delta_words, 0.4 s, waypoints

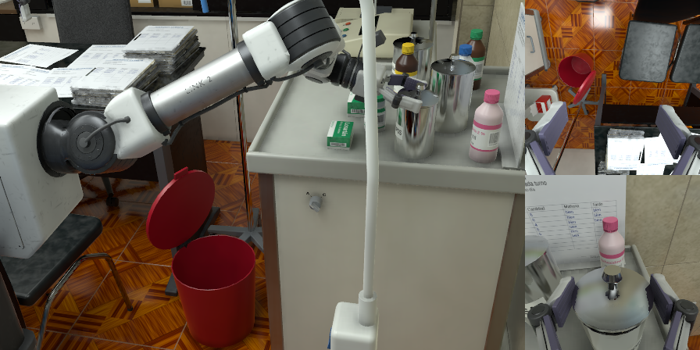R 291 532 1117, 92 26 -31, -32 0 -95, 82. L -663 431 1473, 0 100 0, -97 0 24, 96. Camera 1740, -3 53 85, 100 6 0

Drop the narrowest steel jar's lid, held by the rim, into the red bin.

R right 1 up 10 away 4 tipaway 0 close 12 L right 0 tipaway 0
